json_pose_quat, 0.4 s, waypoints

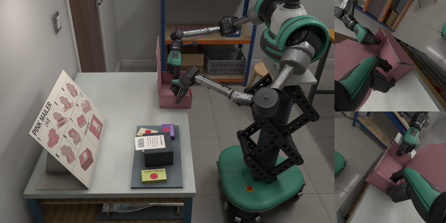R 524 -114 44, 9 4 -100, 4 100 4, 3, tips 16 40 122, 23 58 124, 7 59 123, -11 44 56, -22 42 51. L 524 122 48, 35 4 -94, -1 100 4, 17, tips 16 -34 123, 24 -67 125, 7 -65 125, -10 -40 63, -22 -39 56. Base. Camera 575 1402 901, 0 -81 -58, -100 0 0
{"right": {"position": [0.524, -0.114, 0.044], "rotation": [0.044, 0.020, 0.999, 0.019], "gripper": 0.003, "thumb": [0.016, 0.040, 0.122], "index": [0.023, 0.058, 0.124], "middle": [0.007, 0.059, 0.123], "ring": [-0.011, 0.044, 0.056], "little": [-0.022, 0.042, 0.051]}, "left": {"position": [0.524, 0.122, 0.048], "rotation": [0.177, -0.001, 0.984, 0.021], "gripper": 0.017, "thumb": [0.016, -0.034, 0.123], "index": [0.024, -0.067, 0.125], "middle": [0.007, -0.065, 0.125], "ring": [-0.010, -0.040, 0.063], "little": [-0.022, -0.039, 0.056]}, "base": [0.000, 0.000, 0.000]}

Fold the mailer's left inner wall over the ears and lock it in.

{"right": {"position": [0.524, -0.116, 0.034], "rotation": [0.039, 0.021, 0.999, 0.015], "gripper": 0.000, "thumb": [0.019, 0.067, 0.109], "index": [0.021, 0.046, 0.119], "middle": [0.006, 0.047, 0.118], "ring": [-0.011, 0.043, 0.056]}, "left": {"position": [0.526, 0.122, 0.048], "rotation": [0.158, 0.005, 0.985, 0.072], "gripper": 0.002, "thumb": [0.016, -0.043, 0.120], "index": [0.023, -0.058, 0.123], "middle": [0.006, -0.058, 0.123], "ring": [-0.010, -0.041, 0.062], "little": [-0.021, -0.040, 0.055]}}
